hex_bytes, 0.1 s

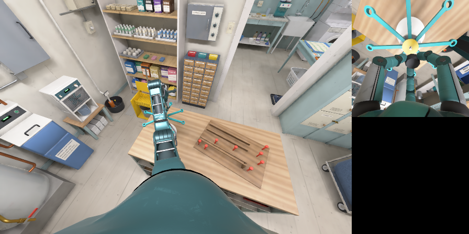R -92 594 547, 0 100 0, -13 0 -99, 27, tips 0 -18 151, 22 13 152, -20 11 151. Base. Head 3 52. Camera 1713, 0 79 62, 100 0 0

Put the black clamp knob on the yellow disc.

7D57F8839800800800EB7800800800800800800800800800800800800800800
